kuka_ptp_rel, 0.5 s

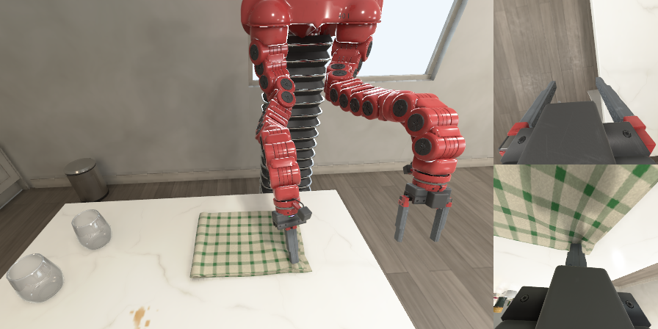R joints -29 16 26 13 40 -28 166, 759 -170 18, 44 10 -89, -23 97 0, 0. L joints -39 27 25 6 12 -29 -11, 769 134 97, 31 -2 -95, -6 -100 0, 80. Torso joints 760. Camera 1119 -306 582, -82 3 -57, 5 100 -2

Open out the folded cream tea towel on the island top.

R: PTP_REL {A1 0.06, A2 -0.12, A3 0.18, A4 0.31, A5 0.49, A6 -0.15, A7 0.54}
R: GRIP(40.0)
L: PTP_REL {A1 -0.25, A2 -0.06, A3 0.20, A4 0.07, A5 0.23, A6 -0.06, A7 -0.03}
